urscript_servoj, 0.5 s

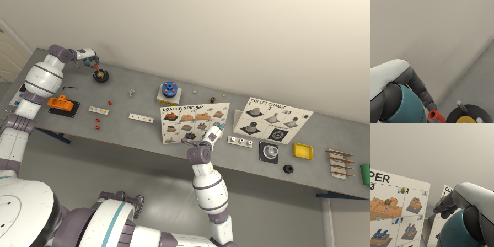R joints 4 65 19 134 24 -81 60, 568 -517 246, 30 -17 -94, 81 -48 35, 119, tips 21 -14 152, 30 130 154, 6 130 155. L joints 67 36 -32 71 54 -62 -10, 918 343 123, 11 -2 -99, -92 37 -11, 5, tips 22 -40 154, 24 -74 155, 9 -56 79. Torso joints 520. Base. Camera 231 -329 1169, 37 -3 -93, 20 -97 11
servoj([0.0692, 1.1287, 0.3293, 2.3369, 0.4255, -1.4085, 1.0406]) # right
rq_move(0) # right
set_thumb([0.021, -0.014, 0.152]) # right
set_index([0.030, 0.130, 0.154]) # right
set_middle([0.006, 0.130, 0.155]) # right
servoj([1.1760, 0.6271, -0.5535, 1.2356, 0.9504, -1.0867, -0.1766]) # left
rq_move(245) # left
set_thumb([0.022, -0.040, 0.154]) # left
set_index([0.024, -0.074, 0.155]) # left
set_middle([0.009, -0.056, 0.079]) # left
set_torso([0.520])
set_base([0.000, 0.000, 0.0000])

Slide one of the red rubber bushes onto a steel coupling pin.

set_thumb([0.021, -0.013, 0.152]) # right
servoj([1.1665, 0.6245, -0.5535, 1.2311, 0.9482, -1.0750, -0.1808]) # left
rq_move(255) # left
set_thumb([0.024, -0.051, 0.151]) # left
set_index([0.025, -0.064, 0.152]) # left
set_middle([0.009, -0.056, 0.078]) # left
